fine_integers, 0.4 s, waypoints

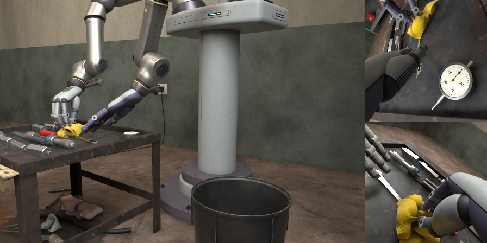R 564 -230 37, 9 16 -98, 90 41 14, 0, tips 18 45 136, 23 62 140, 6 60 139, -12 52 132. L 498 2 20, 18 22 -96, -59 81 7, 34, tips 61 -114 82, 34 -159 105, 5 -171 110, -22 -160 106. Camera 1004 777 211, -70 -70 -15, -70 71 0
56432,-23048,3654,-16832,-26249,-2786,0,1752,4486,13621,2337,6241,13951,550,6020,13896,-1187,5192,13240,49751,154,1964,-8818,27521,2234,3420,6076,-11432,8159,3350,-15887,10486,550,-17115,10972,-2226,-16040,10589

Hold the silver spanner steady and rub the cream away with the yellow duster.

56421,-23047,3651,-16838,-26244,-2787,60,1858,6066,13014,2240,4780,13342,550,5196,13509,-1176,5165,13225,49886,15,1858,-8823,27527,2234,3426,6156,-11423,8155,3354,-15951,10421,550,-17097,10925,-2253,-16001,10574
